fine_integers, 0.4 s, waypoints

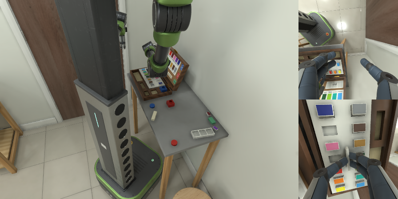R 454 145 854, -15 10 -98, -85 49 18, 0, tips 0 -8 144, 12 8 146, -12 8 146. L 399 395 1042, 0 0 -100, 66 75 0, 59, tips 0 39 146, 12 -38 147, -12 -37 147. Base. Camera -489 -590 1700, 57 46 -68, 64 -77 2
45384,14486,85433,15316,-26444,-2487,0,0,-845,14403,1152,832,14641,-1151,819,14629,39889,39496,104150,11007,29410,-33,5936,0,3883,14568,1151,-3788,14675,-1151,-3737,14673,0,0,0

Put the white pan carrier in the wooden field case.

45313,14415,84801,15333,-26511,-1989,0,0,1186,13295,1152,-1254,13542,-1151,-1245,13456,39864,39481,104169,11010,29412,-18,5964,0,3959,14569,1151,-3817,14669,-1152,-3728,14681,8,-2,0
